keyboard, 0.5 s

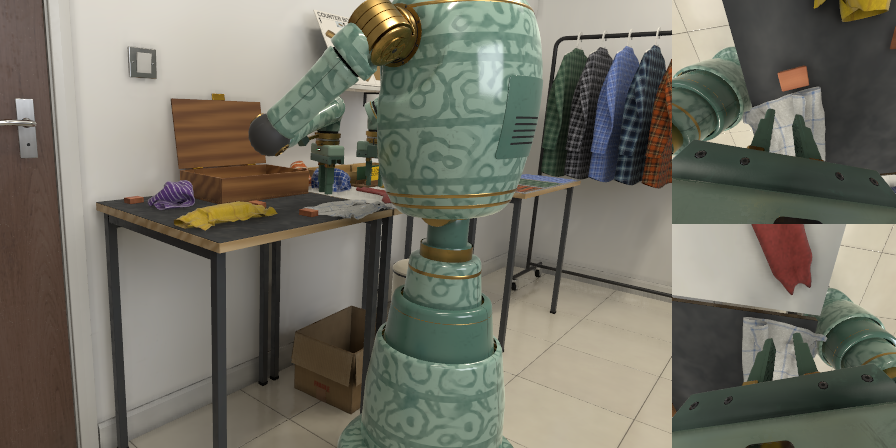R 126 220 1574, 0 100 0, 94 1 -35, 26. L -20 221 1410, -1 100 0, -46 -1 89, 26. Base. Camera 1094, 1 22 98, 100 -4 0

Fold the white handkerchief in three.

R> a12 f5 w14 k1 e16 L> a15 f4 w11 q17
